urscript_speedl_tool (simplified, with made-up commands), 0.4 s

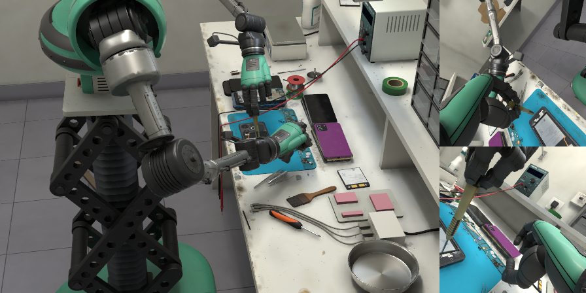R 190 1066 1489, 45 79 42, 57 -62 54, 16, tips 17 25 106, 17 68 107, 6 44 74, -10 41 66, -21 39 60. L 78 987 1550, 16 98 -12, 8 11 99, 5, tips 16 -38 123, 23 -58 125, 7 -58 124, -10 -43 56, -22 -42 51. Base. Camera 1888, -1 58 81, 100 1 0

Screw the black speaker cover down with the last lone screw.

right: speedl(in_tool([0.000, 0.000, 0.000, 0.00, 0.00, 0.00]), a=5)
right: rq_move(213)
right: set_thumb([0.000, 0.000, 0.000])
right: set_index([0.000, 0.000, 0.000])
right: set_middle([0.000, 0.000, 0.000])
right: set_ring([0.000, 0.000, 0.000])
right: set_little([0.000, 0.000, 0.000])
left: speedl(in_tool([-0.032, -0.033, 0.002, -0.32, 0.20, -1.48]), a=5)
left: rq_move(255)
left: set_thumb([0.000, 0.000, 0.000])
left: set_index([0.000, 0.000, 0.000])
left: set_middle([0.000, 0.000, 0.000])
left: set_ring([0.000, 0.000, 0.000])
left: set_little([0.000, 0.000, 0.000])
set_base([0.000, 0.000, 0.000])
